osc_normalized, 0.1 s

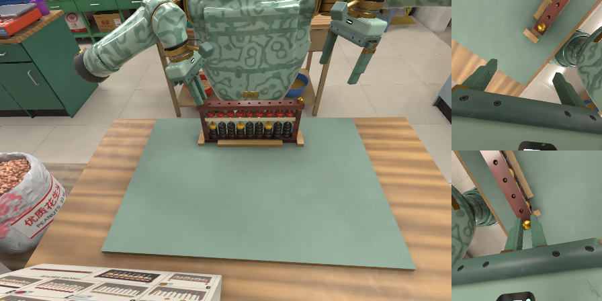R 343 -137 178, 6 24 -97, 97 -26 0, 15. L 323 217 244, 7 -16 -98, -91 -42 0, 100. Base. Camera 902 6 563, -68 -11 -73, -8 99 -8

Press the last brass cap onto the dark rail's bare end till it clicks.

[0.002, -0.001, -0.019, 0.000, 0.000, 0.000, 1.00, 0.000, 0.000, 0.000, 0.000, 0.000, 0.000, -0.82, 0.000, 0.000, 0.000]
